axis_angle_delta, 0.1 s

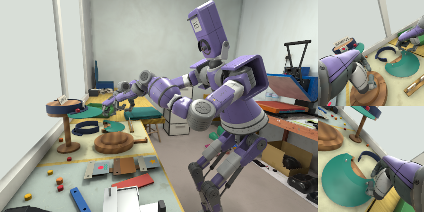R 701 -194 54, 5 5 -100, 88 47 7, 6, tips 18 32 107, 18 61 108, 6 44 74, -10 40 66. L 616 34 147, 8 -22 -97, -98 14 -11, 4, tips 18 -33 106, 18 -61 107, 7 -43 74, -10 -40 66. Base. Camera 623 850 379, -22 -95 -24, -97 22 4

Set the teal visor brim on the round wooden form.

right position: 0.1 -0.1 -0.5; rotation: -0.04 -1.00 -0.08 0.1; thumb: 0.0 0.0 0.0; index: 0.0 0.0 0.0; middle: 0.0 0.0 0.0; ring: 0.0 0.0 0.0
left position: 2.2 -3.8 -3.0; rotation: 0.97 0.03 -0.24 8.4; gripper: 0.6; thumb: 0.0 0.1 0.1; index: 0.0 -0.1 0.0; middle: 0.0 0.0 0.0; ring: 0.0 0.0 0.0
